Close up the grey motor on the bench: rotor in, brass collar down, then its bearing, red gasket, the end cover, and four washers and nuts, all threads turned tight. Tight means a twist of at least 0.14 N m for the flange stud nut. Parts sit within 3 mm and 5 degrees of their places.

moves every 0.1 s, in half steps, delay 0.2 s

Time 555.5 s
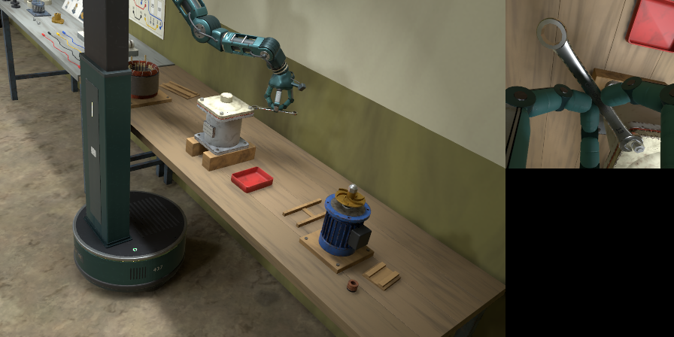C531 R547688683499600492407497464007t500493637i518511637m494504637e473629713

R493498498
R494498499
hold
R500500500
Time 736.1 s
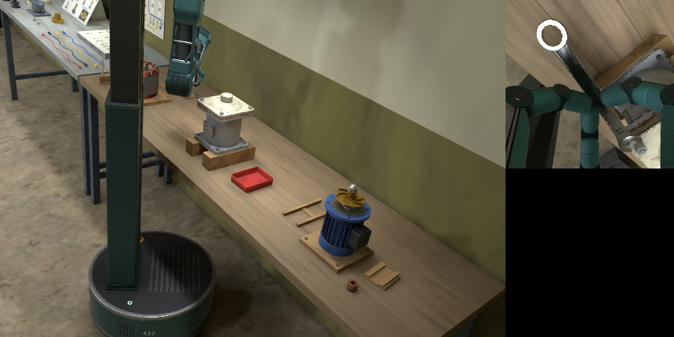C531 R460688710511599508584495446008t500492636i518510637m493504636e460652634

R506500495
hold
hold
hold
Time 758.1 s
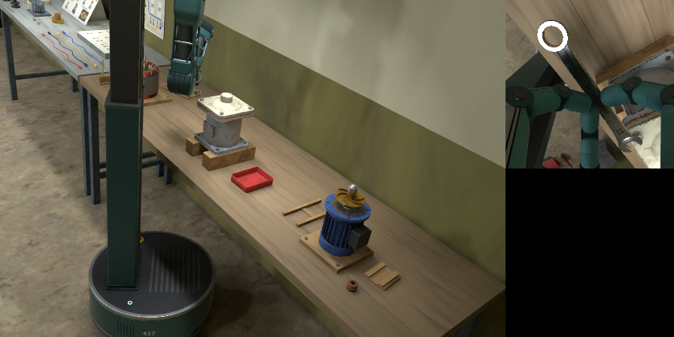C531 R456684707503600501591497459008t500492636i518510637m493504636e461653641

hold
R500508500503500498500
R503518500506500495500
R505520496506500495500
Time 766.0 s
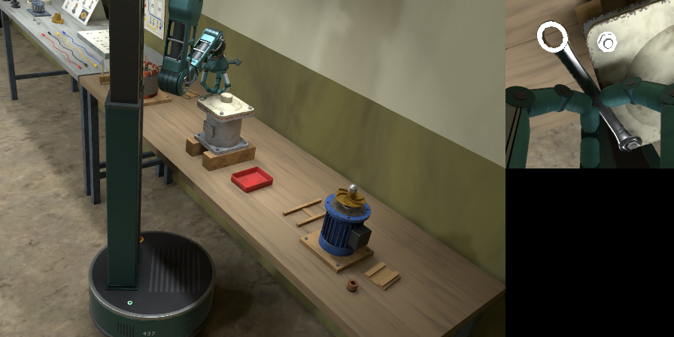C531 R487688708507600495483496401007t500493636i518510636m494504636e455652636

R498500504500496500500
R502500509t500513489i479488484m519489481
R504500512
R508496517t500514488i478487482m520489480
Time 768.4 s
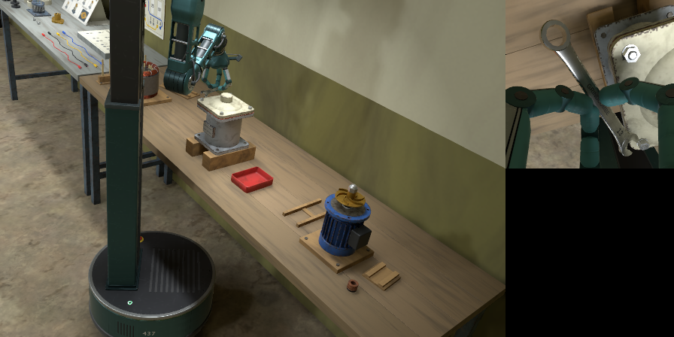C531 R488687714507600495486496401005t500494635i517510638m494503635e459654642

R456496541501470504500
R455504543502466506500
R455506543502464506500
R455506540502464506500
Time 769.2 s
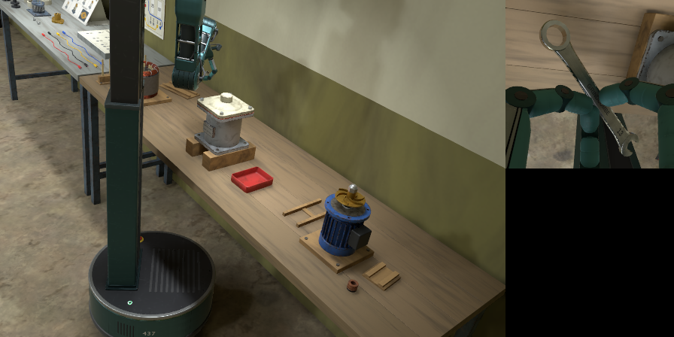C531 R469686731503600499529498404005t500494635i517510638m495503635e463654654

R469560529500464503500
R474570525501464502500
R476578521501466502500
R477580520501468502500
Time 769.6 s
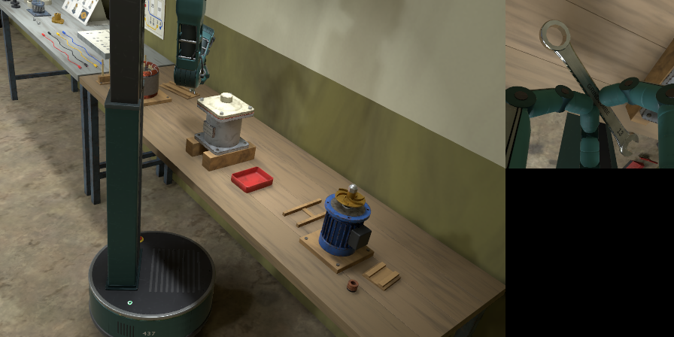C531 R461696738500600499554499416005t500494635i517510638m495503635e464654660

R479582519501468502500
R479582519502468499500
R481582517504470495500
R484584512506476488500
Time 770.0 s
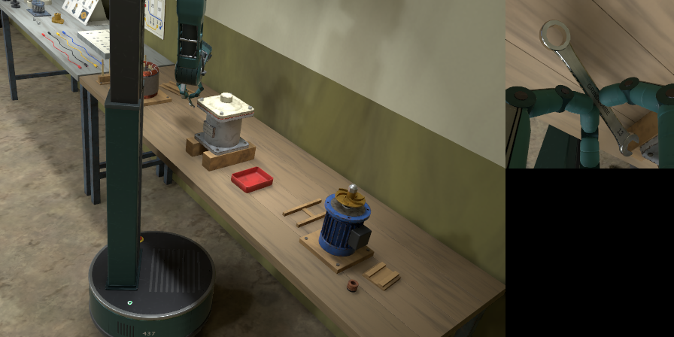C531 R456714743500600500573500432005t500494635i517510638m495503635e464654664

R489584506511484481500
R491576502513492477500
R496568498513498475500
R499552498511500481500
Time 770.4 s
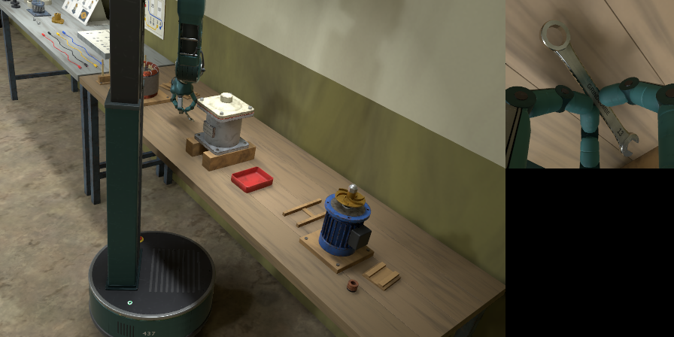C531 R453733745511599505583494444005t500494635i517510638m495503635e463653670

R499538498507500490500
R500524500504500495500
R500516500
R500508500
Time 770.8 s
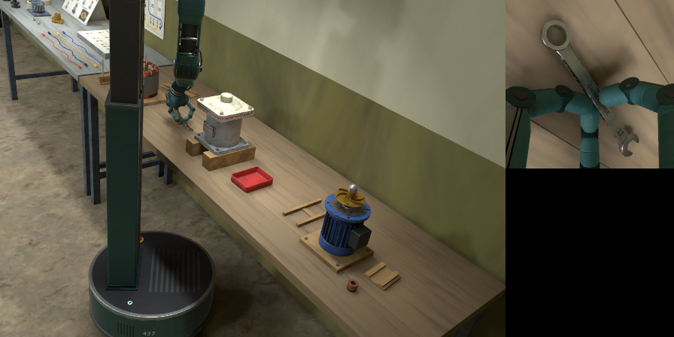C531 R453743745523597512582488444005t500494635i517510638m495503635e461652671

hold
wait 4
R499500498
hold
hold
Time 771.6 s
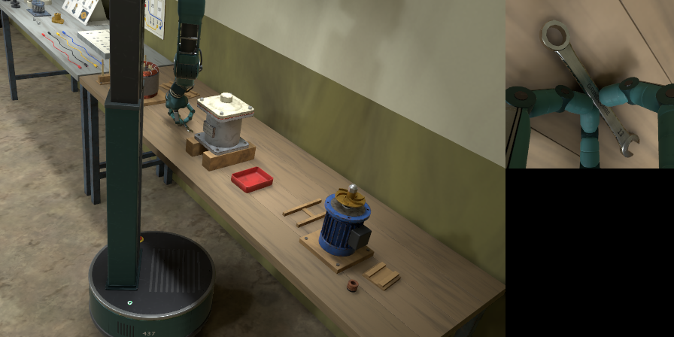C531 R453745745523597512582487444005t500494635i517510638m495503635e461652673

hold
Rt500515486i476486475m521488477
Rt500502495i486492486m508496490
Rt500487501i500500496m490506500
Rt500481504i505503499m484510502
Rt500482505i506504499m482510503
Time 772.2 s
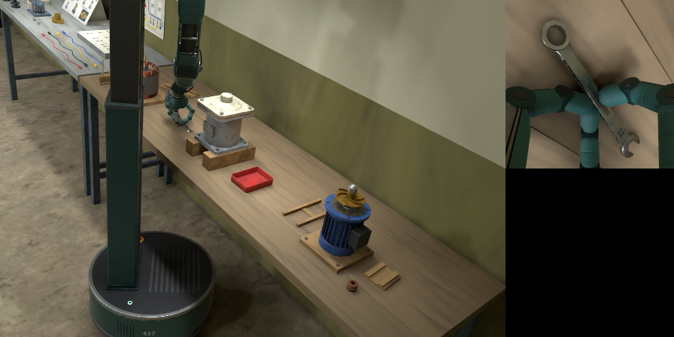C531 R453745745523597512582487444005t500494634i517510638m495503635e461652673

Rt500490502m485508503
Rm495503501
Ri501500500m500500501
Rm502499500
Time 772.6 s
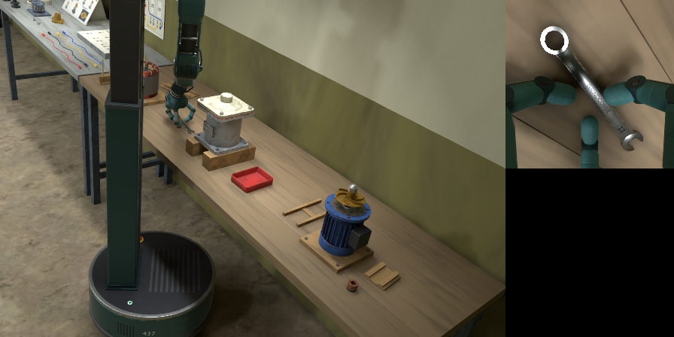C531 R453745745523597512582488444031t500476637i521512636m480512636e461652673

hold
Rt500501500
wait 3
R502496499
R502490499
R500484500500500503500
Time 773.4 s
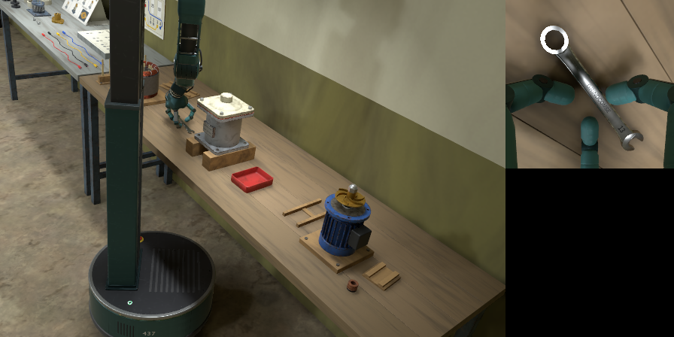C531 R453745745523597512582488444034t500475637i522513636m478513636e461652673

R501478502498500507500
R503474500493500513500
R503472500489500519500
R504470502489500521500
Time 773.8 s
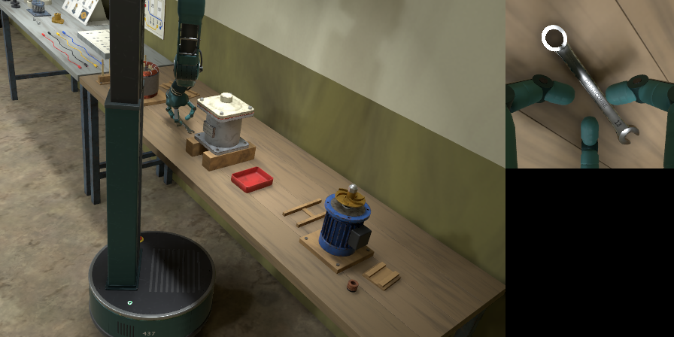C531 R453742745520597511582489444034t500475637i522513636m478513637e461653671

R504472502489500521500
R501478502491500517500
R500486500494500512500
R502492499
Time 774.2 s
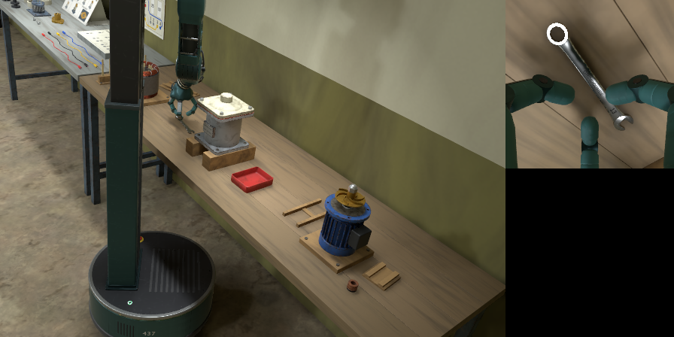C531 R454736745506600503583497445034t500475637i522513636m478513637e463652672

R500496500498500501500
hold
hold
hold
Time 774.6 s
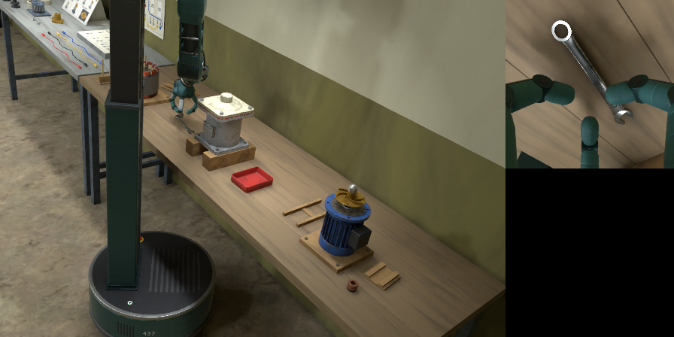C531 R453733745500600500583500445034t500475637i522513636m478513637e464652673

R503508500498498501500
R503518500500498503500
R503532500498498504500
R504544499496496505500
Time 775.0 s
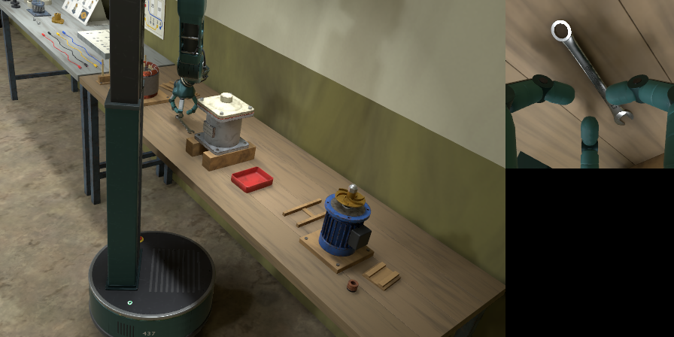C531 R454735745499600499584500445034t500475637i522513636m478513637e464652674

R504544499498496507500
R503536500498498504500
R502526499
R500516500
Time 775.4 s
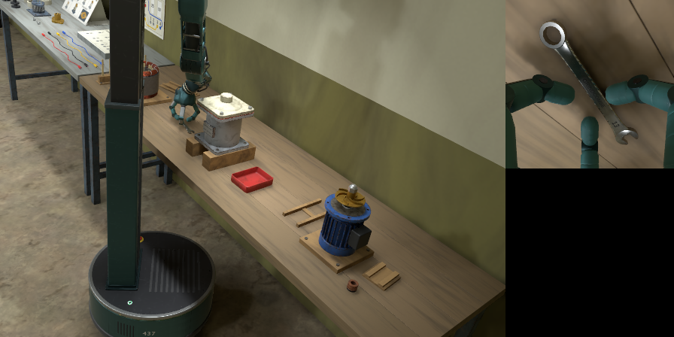C531 R454743745495600497585503447034t500475637i522513636m478513637e466650681

R500508500
hold
Ri501500502
R500504497498500501500t500499500
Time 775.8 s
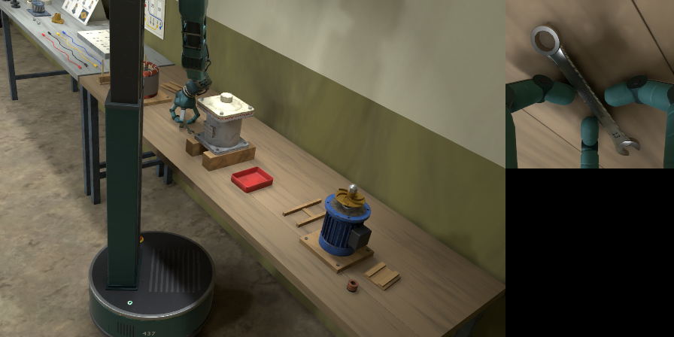C531 R454746745496600498585503447034t500475637i522512635m478513636e466648686

hold
Ri501501503
hold
R498504497
Ri503501503
Ri503502504
hold
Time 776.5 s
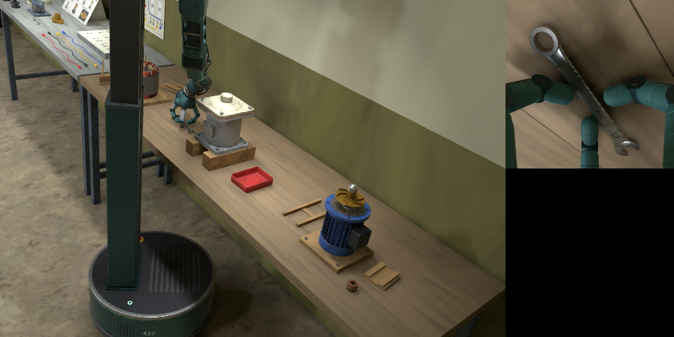C531 R455746745495600498585503447033t500474636i521512635m478513636e467648686

hold
Rt500505500i497498502m504498500
Ri497498501
Rt500505500m504497500
Rt500504500i497498501m504497500
Rt500503500i497498501m504498500
Rt500503500m504498500
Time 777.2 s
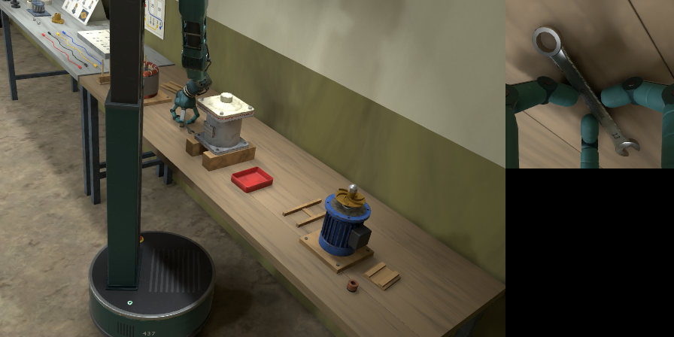C531 R455746745496600498585503447026t500479636i518510635m482511636e467648686

Rt500503500i497498501m504498500
Rt500504500i501501501m504498500
Rt500504500m504497500
Rt500504500m505497500
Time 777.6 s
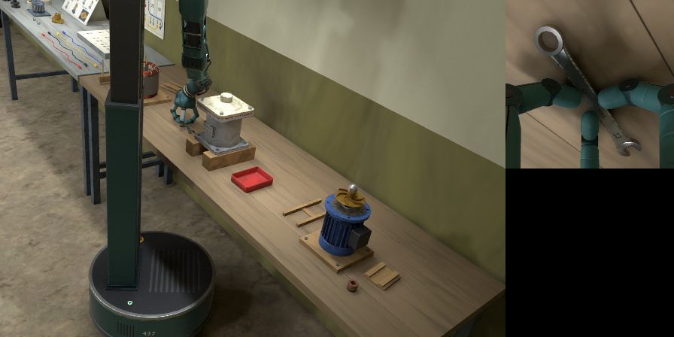C531 R455746745495600498585503447019t500483636i516509635m485508636e467648686

Rt500504500
Rt500504500m505497500
Rt500504500i501500501m505497500
Rt500504500
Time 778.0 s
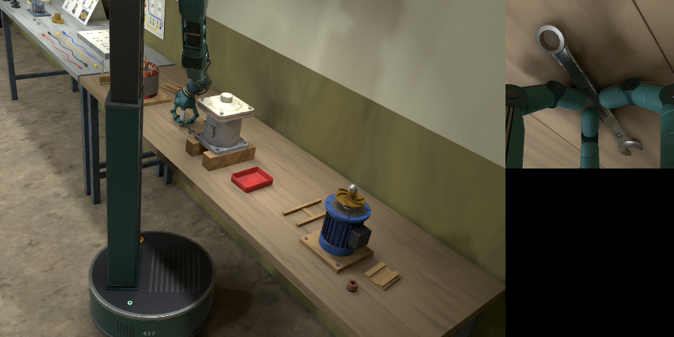C531 R454746745495600497585503447014t500487636i517510635m489506637e466648686

Rt500505500m505497500
Rt500505500i501500501m505497500
Rt500505500
Rt500503497i495497498m505497496
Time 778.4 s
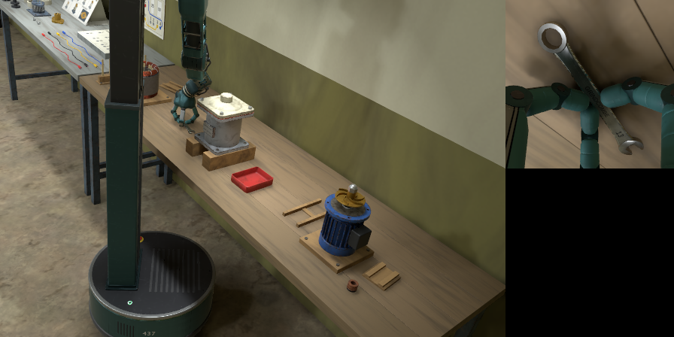C531 R454746745495600497585503447010t500491637i518510636m492505637e466648686

Rt500504496i494496497m506497495
hold
hold
hold
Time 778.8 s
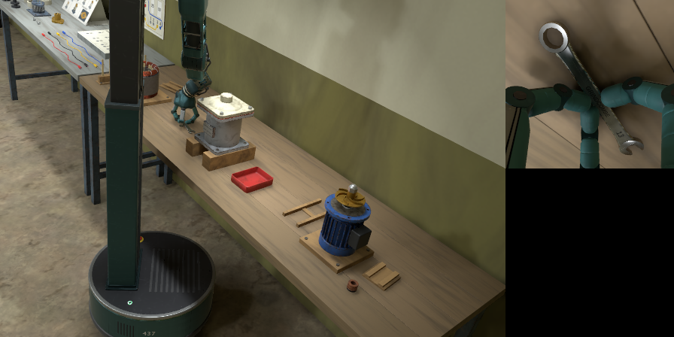C531 R454746745495600497585503447009t500492636i518511635m493504637e466648686

R500500497
R500494497
R500486497500500500500
R500476500502500499500
R500466500504500495500i494496497m507496495
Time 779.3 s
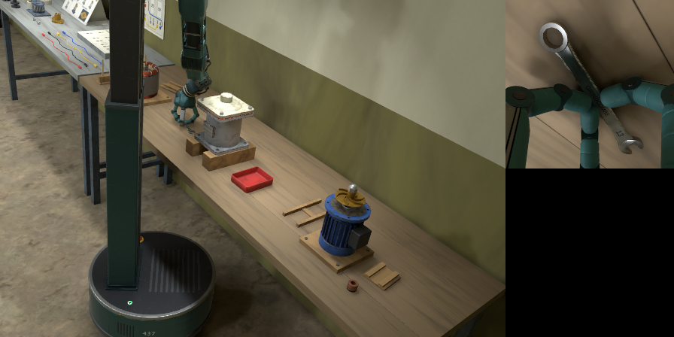C531 R454746745495600497585503447008t500492636i518510636m493504637e466648685

R499460498502500493500t500505497i493496497m508495495
R499464498504500495500t500506496i492496496m509495494
R500474500502500496500t500504498i495497498m506496496
R500488500
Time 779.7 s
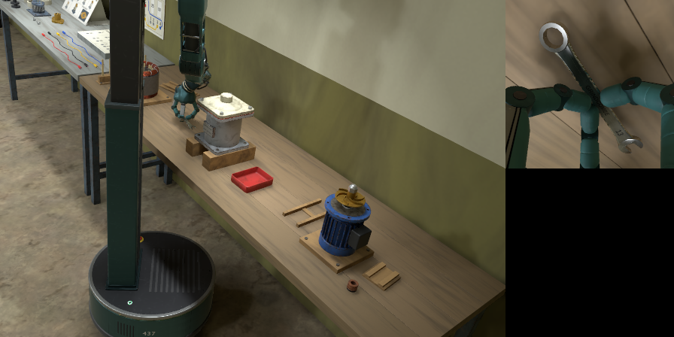C531 R454740745498600499585501448008t500492637i518510636m493504637e465651678

R500496500
hold
hold
R500490497
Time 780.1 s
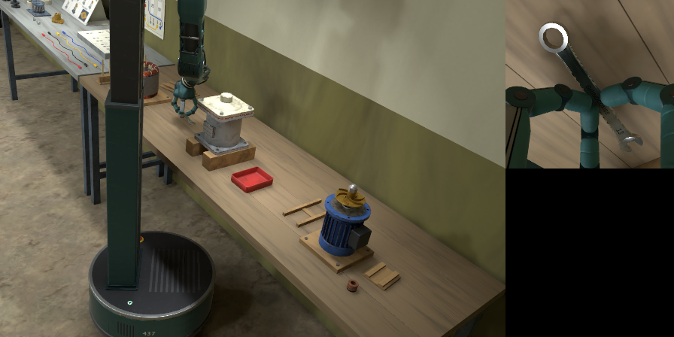C531 R454735745500600500585500447007t500493637i518510637m493504637e465652675

R501476494
R504454489
R505436484499502498500
R506422478
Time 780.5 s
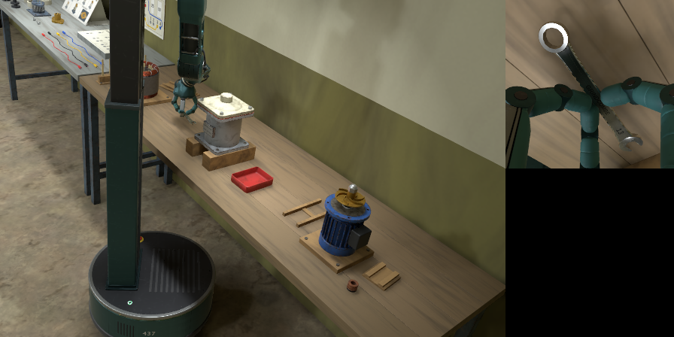C531 R454733744500600500585500448007t500493637i518510637m493504637e465652673

R506414472498502497500
R510410464498504497500
R510414457498504497500
R509416453
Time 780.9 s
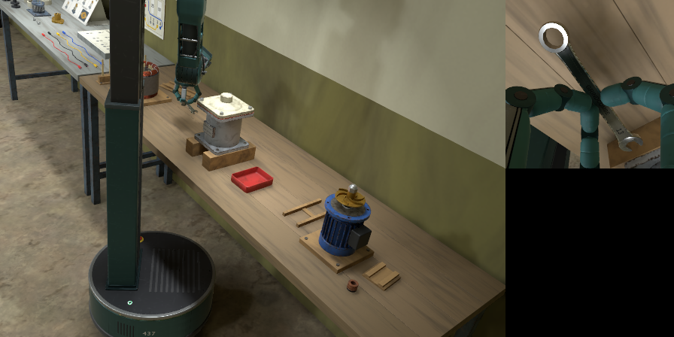C531 R456717739501600499584499446007t500493637i518510637m493504637e464654665

R509418450497500500500
R510422444498504501500
R512430440501508502500
R512444437502508499500
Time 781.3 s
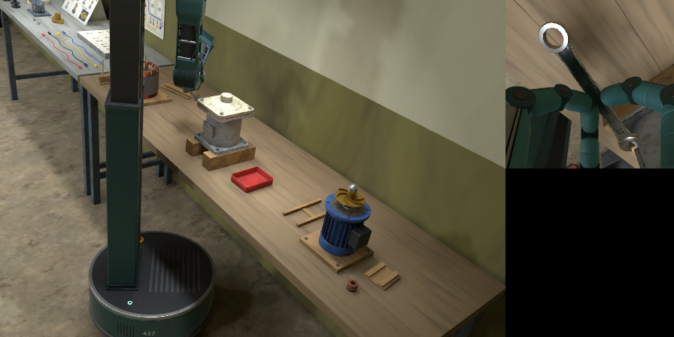C531 R458700731502600499583497445007t500493637i518510637m493504637e463654656

R511460439502510496500
R507474454500508497500
R504486472499504498500
R501494489499502498500
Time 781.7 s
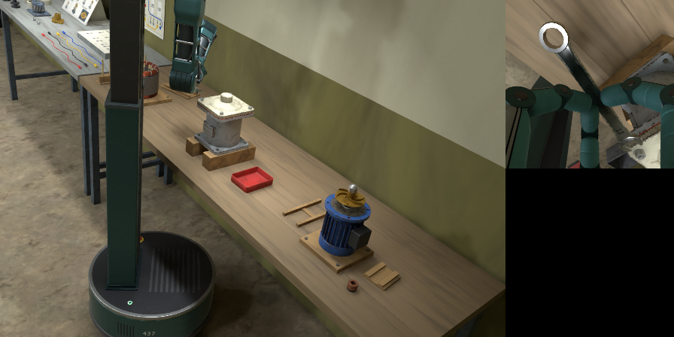C531 R461686716503600500580498440007t500493637i518510637m493504637e461654646

hold
hold
hold
hold
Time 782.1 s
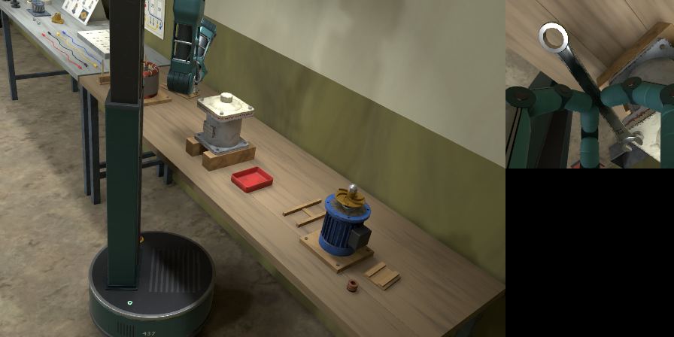C531 R461684712504600500578497438007t500493637i518510637m493504637e461654643

R502510499
R503518498
R505520494
R507516492503500500500
